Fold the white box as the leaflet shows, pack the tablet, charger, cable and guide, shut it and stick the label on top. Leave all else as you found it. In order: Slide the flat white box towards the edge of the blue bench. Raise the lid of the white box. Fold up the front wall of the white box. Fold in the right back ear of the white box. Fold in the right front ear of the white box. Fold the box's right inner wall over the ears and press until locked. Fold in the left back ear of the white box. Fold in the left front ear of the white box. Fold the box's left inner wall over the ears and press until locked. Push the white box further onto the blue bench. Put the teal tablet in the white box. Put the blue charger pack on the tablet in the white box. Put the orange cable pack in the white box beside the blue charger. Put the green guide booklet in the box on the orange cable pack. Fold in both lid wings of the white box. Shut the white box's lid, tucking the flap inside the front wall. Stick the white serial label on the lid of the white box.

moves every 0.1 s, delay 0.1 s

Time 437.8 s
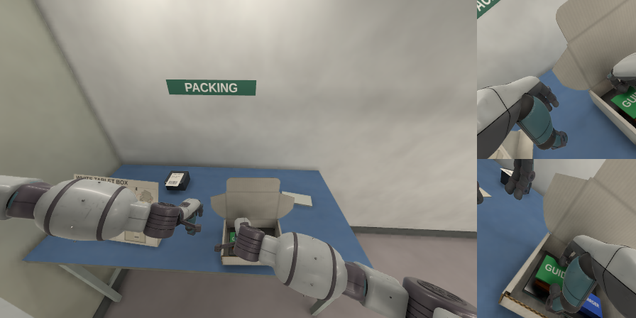C536 R502684343501600502501498600028t525525634i525592635m509554589e609630271 L452660351501600507491507401061t521483653i530401654m506401654e345559304 E517536

R500505501i500499500m500500499
R500502500i500500501
Rt500499500i500501502
R500500500t500498500i499501502
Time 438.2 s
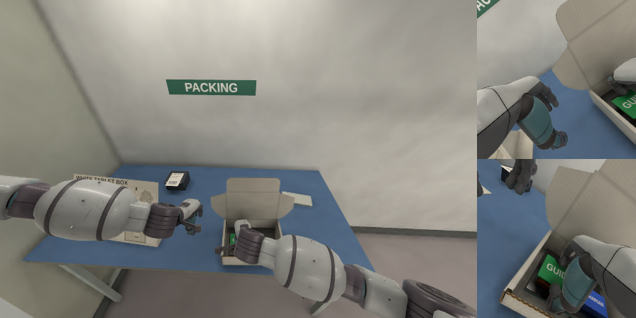C536 R502686343500600502501498600028t525525633i525593636m509554588e609631270 L452660351501600507491507401061t521483653i530401654m506401654e345559304 E517536

R500498500t500498501i499501503
R500497500t497496505i499502506
R500497500t498491512i498502510m500500502
R500496500t497489515i498510516m500500503
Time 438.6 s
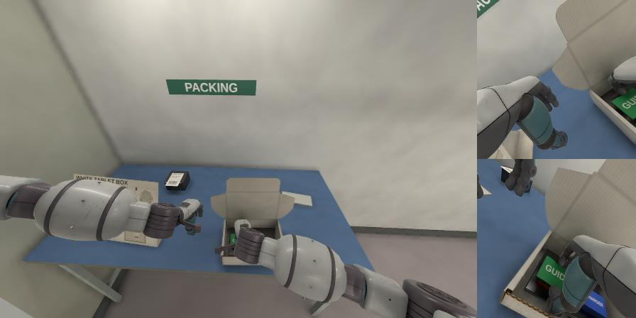C536 R502685343500600502501498600034t523521637i523596642m509554588e609631270 L452660351501600507491507401061t521483653i530401654m506401654e345559304 E517536

R500493500t499492512i499505512m500500503
R500488500t499496507i499503504m500500503
R501479500t500497503i500499499
R501470500t500501501i500500498e503490510
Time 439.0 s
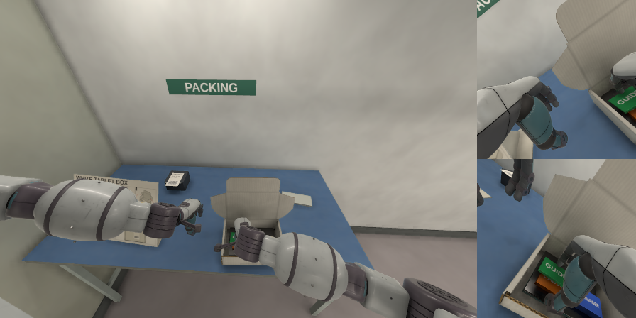C536 R502681343500600502501498600047t521511652i521603655m509554592e609630271 L452660351501600507491507401061t521483653i530401654m506401654e345559304 E517536

R500464500e502487513
R499464500t500502499e501487513
R500473500t499501500
R500486500t500501500
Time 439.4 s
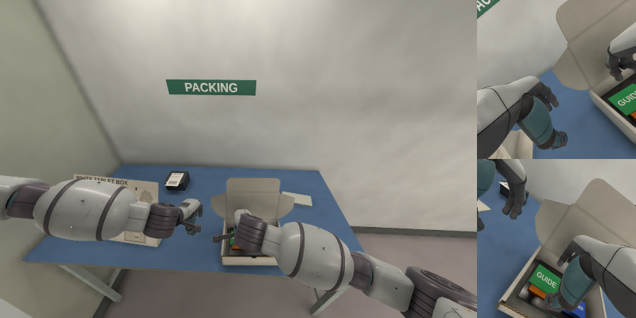C536 R502666343500600502501498600046t521512652i521603653m509554593e610625275 L452660351501600507491507401061t521483653i530401654m506401654e345559304 E517536

R500494500
hold
R500500500
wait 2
B493499501
